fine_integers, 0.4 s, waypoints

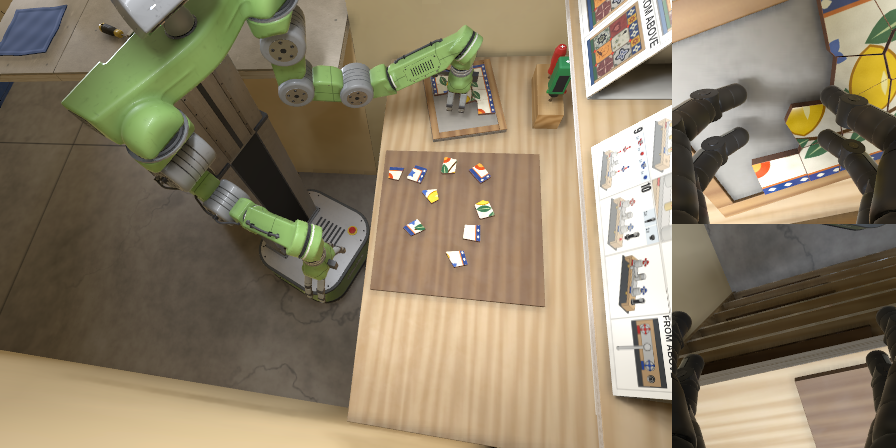R 392 -199 972, 0 0 -100, -19 98 0, 126, tips 18 -74 147, 18 74 147, -18 74 147, -18 -74 147. L 429 499 933, -4 12 -99, -29 95 13, 51, tips 18 33 147, 18 -34 147, -18 -35 146, -18 35 146. Base. Camera 754 -343 2050, -35 23 -91, 82 54 -18
39177,-19924,97214,2996,-31252,59,12610,1842,-7385,14667,1842,7366,14673,-1842,7367,14672,-1842,-7367,14673,42901,49868,93267,4529,-30851,-1946,5138,1848,3305,14666,1842,-3433,14664,-1842,-3536,14646,-1842,3530,14618,0,0,0

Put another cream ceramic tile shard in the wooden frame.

39166,-20037,97195,2997,-31251,46,12610,1843,-7381,14669,1842,7362,14675,-1842,7362,14675,-1842,-7362,14675,45898,34366,93611,6651,-30639,-1077,6325,1848,3968,14652,1842,-3979,14661,-1842,-3930,14645,-1842,3968,14617,-6,8,1
